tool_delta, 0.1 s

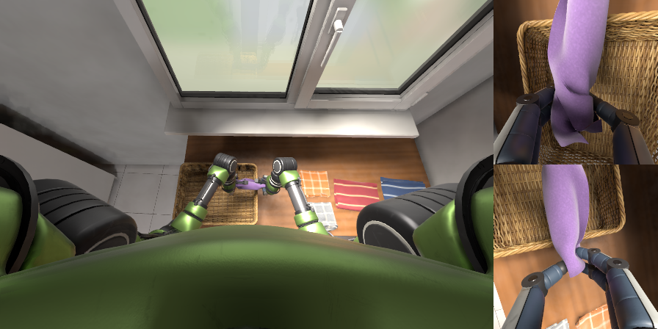R 85 912 240, -25 94 22, 13 -20 97, 0, tips 0 -6 144, 12 8 146, -12 7 146. L -64 921 248, 12 97 21, -8 22 -97, 14, tips 0 17 144, 12 -14 146, -12 -14 147. Base. Head 0 69. Camera 1071, 0 93 36, 100 0 0

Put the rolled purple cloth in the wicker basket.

R500500500t500506498i500493497m500496499 L500500500500500500487t500494498i500505498m500506498 B500508500
